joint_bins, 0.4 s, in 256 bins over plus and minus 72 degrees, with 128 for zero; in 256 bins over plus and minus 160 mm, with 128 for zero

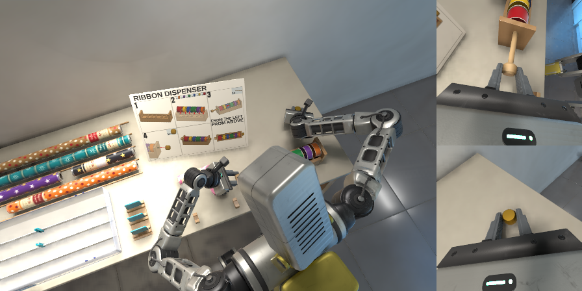R joints 95 67 -126 111 -157 73 115, 490 -444 19, 58 -57 -59, -70 -71 0, 29. L joints 40 24 -47 111 80 -80 143, 355 -38 61, -15 -71 -69, -98 20 1, 28. Torso joints 335. Base. Camera 33 197 1145, 40 -21 -90, -53 -85 -4

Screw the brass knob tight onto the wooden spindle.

133 132 130 132 131 129 122 47 130 121 123 126 122 129 133 46 128 128 128 128
